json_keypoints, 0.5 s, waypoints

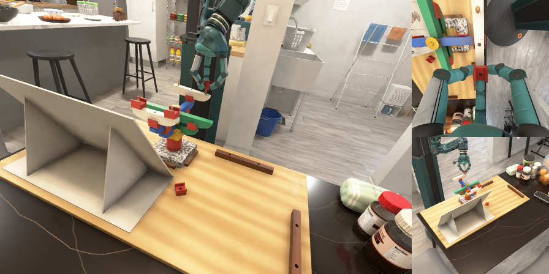R 326 -25 240, -1 2 -100, -52 85 2, 24, tips 0 -22 152, 19 11 152, -15 9 150. Base. Camera 955 -104 444, -83 13 -54, 8 99 12
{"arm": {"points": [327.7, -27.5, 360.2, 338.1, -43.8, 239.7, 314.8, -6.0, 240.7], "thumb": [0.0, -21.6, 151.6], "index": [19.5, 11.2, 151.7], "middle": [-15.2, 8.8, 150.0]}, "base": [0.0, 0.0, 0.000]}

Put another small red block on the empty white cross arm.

{"arm": {"points": [330.9, -19.0, 340.0, 334.4, -37.8, 220.6, 318.5, -12.0, 219.9], "thumb": [1.0, -8.9, 145.9], "index": [6.0, -1.8, 143.7], "middle": [-8.3, 4.1, 146.4]}, "base": [-0.1, 0.0, 0.000]}
